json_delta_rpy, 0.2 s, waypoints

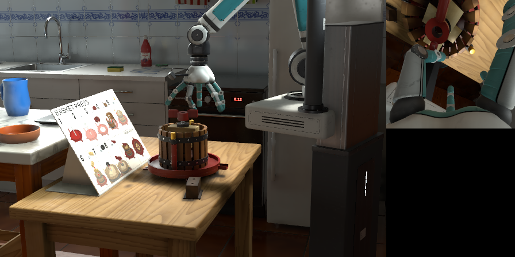R 370 183 219, 0 0 -100, 4 -100 0, 116, tips 0 -30 143, 111 -36 130, 49 68 147, -49 68 147, -110 -36 130. Base. Camera -783 1650 578, 61 -76 -23, -78 -62 -2

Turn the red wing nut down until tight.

{"arm": {"position": {"x": -10.3, "y": 29.8, "z": -0.5}, "rotation": {"roll": -0.2, "pitch": 0.2, "yaw": 3.8}, "grip": 0.74, "thumb": {"thumb_x": 0.0, "thumb_y": -2.7, "thumb_z": -1.0}, "index": {"index_x": 0.3, "index_y": -0.2, "index_z": -0.5}, "middle": {"middle_x": -0.4, "middle_y": -0.5, "middle_z": 0.3}, "ring": {"ring_x": 0.3, "ring_y": -0.5, "ring_z": 0.3}, "little": {"little_x": -1.3, "little_y": -0.4, "little_z": -1.2}}}
